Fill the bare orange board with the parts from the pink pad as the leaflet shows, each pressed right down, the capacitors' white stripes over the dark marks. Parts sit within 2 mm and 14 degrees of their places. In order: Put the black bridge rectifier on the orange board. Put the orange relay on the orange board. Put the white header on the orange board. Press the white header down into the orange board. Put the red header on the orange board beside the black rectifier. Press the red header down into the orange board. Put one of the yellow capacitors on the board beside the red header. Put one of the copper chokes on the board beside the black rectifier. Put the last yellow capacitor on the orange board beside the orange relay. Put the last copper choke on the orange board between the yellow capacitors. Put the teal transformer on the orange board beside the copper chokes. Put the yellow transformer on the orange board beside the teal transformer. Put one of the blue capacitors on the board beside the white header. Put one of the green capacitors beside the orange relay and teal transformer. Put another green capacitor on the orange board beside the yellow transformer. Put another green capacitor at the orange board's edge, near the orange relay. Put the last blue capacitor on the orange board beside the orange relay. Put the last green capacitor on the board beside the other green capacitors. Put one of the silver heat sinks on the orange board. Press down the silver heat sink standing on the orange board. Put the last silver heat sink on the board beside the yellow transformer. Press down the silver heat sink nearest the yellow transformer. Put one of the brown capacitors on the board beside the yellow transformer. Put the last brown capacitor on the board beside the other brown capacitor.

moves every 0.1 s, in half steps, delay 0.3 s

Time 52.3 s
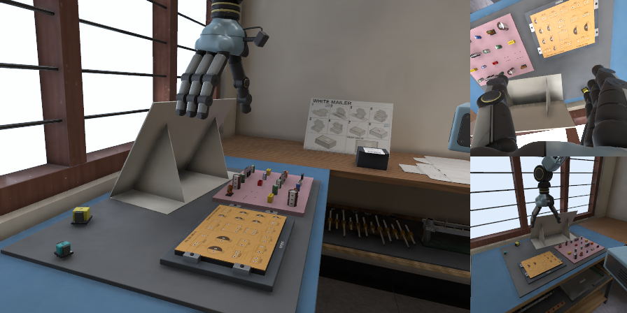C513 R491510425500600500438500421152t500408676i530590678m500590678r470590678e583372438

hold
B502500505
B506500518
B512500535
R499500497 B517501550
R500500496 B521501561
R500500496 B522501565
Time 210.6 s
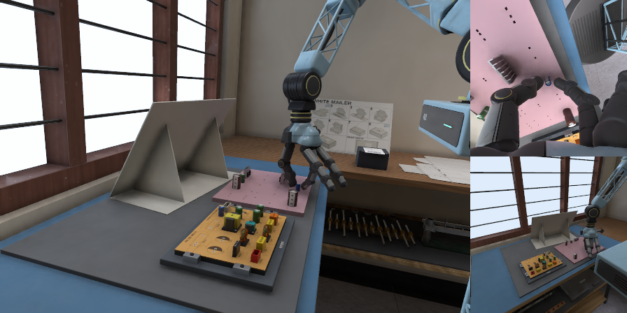C513 R549566474506600493567491426017t500479676i530625657m500519678r470625657e600401513

Rt500508497i500493506m500487495r500493506
Rt500506497i500492506m500490496r500492506
Rt500507497i500492506m500490496r500492506
R500496500i500492506r500492506
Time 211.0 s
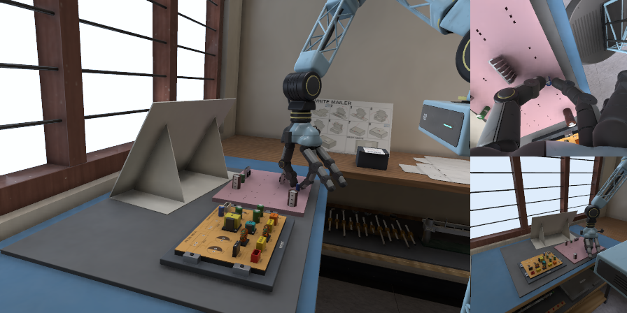C513 R549566474506600494567491426010t500483676i530624657m500516678r470624657e600401513

R500490500i500492505r500492505
R500480500i500492505r500492505
R499468497t500507498i500492505m500489496r500492505
R495448482i500492505r500492505
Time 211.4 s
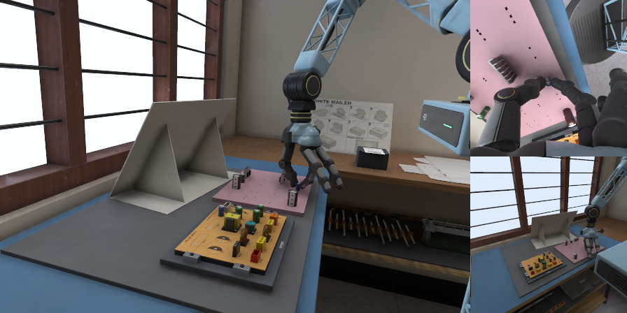C513 R549566474506600494567491426007t500484675i530615665m500514678r470615665e600401513

R485434463t500508497i500492505r500492505e517458470
R469440430i500492504r500493504e486464461
R458460401i500494503m500488495e451478457
R450484383t500508497e417494455
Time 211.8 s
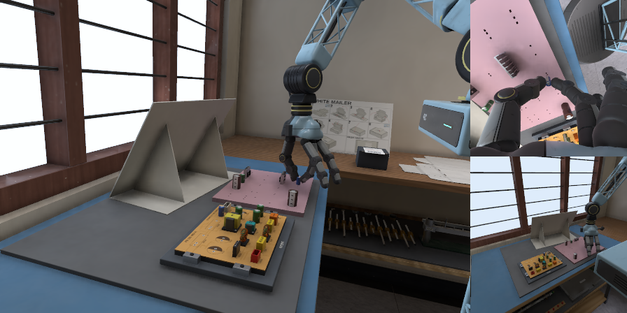C513 R549559473506600494567491426007t500484676i530604672m500514678r470604672e603396510

R449502380i500497501e404510461
R453518388e400532474
R455526393e401540472
R456530394e397538460
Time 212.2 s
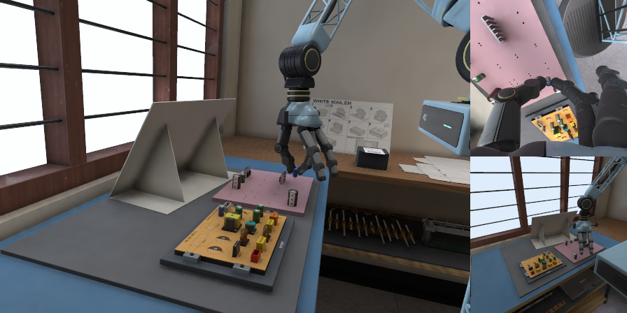C513 R541550455506600494567492426007t500484675i530596676m500514678r470597676e595390501

R457530392500500500500e396536448
R461528403e409534450
R470520428e434526461
R483512460
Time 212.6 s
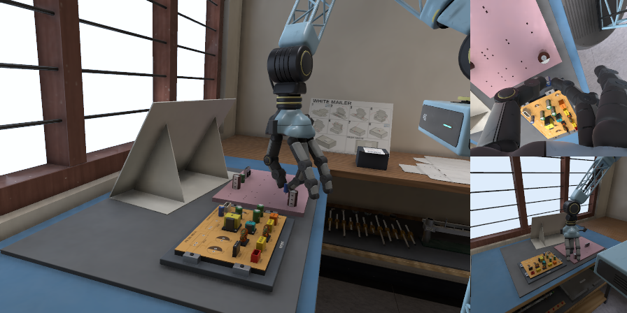C513 R532555433506600494567491426007t500484675i530594676m500514678r470597676e574396494

R494504484
hold
R500500500
R500500500
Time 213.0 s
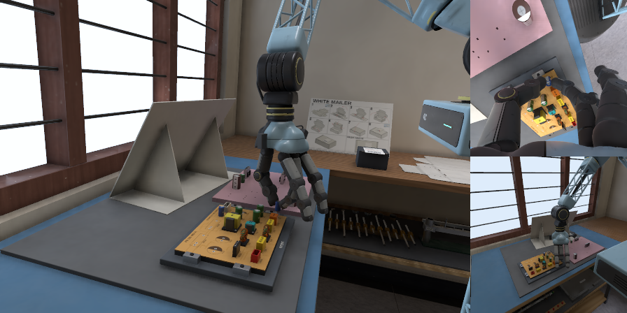C513 R526559417507600495567491426007t500484675i530594676m500514678r470597676e559402486

hold
R498500499497498501500
R498504499494494499500
R498504499
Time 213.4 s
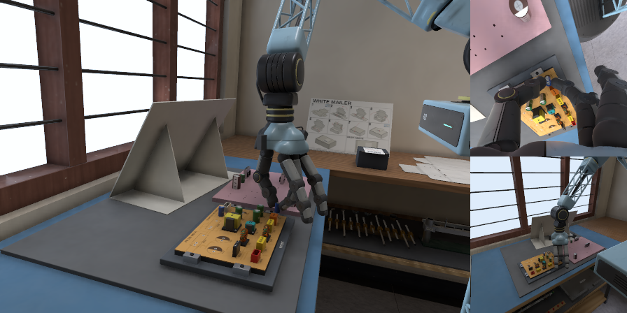C513 R526560416507600494567491426007t500484675i530594676m500514678r470597676e559402485

hold
R501500498
hold
hold
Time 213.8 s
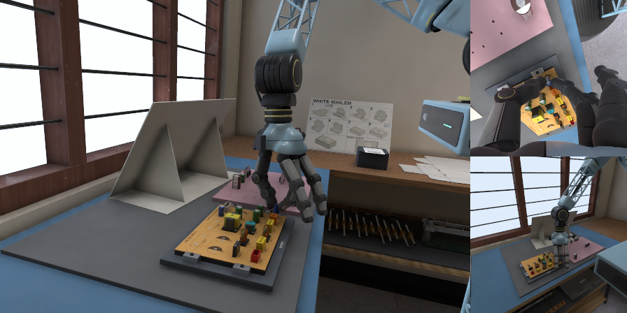C513 R525560416507599492569489428007t500484675i530594676m500514678r470597676e559404488

hold
hold
R500502500
R499504497
R499506497
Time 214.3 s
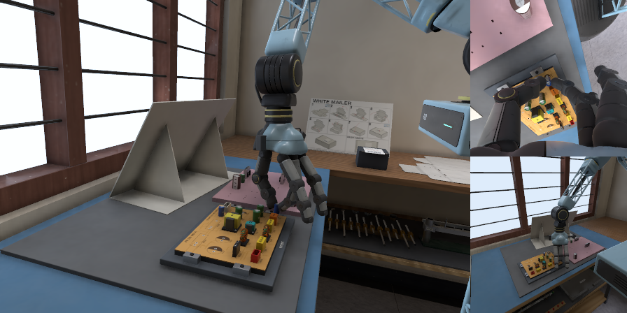C513 R525560416507599492569489428007t500484675i530594676m500514678r470597676e559404488

R499506497
R500506500
R500506500
R500506500
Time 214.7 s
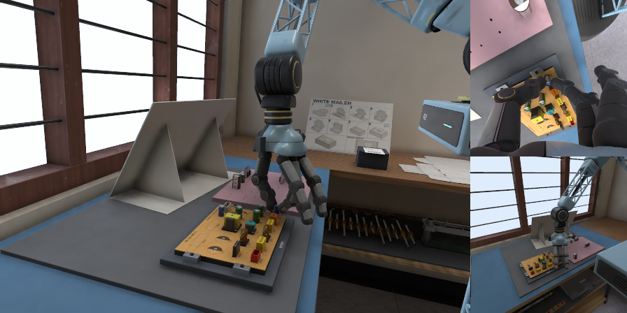C513 R525561416507599492569489428007t500484675i530594676m500514678r470597676e558404488

hold
hold
hold
R500502500
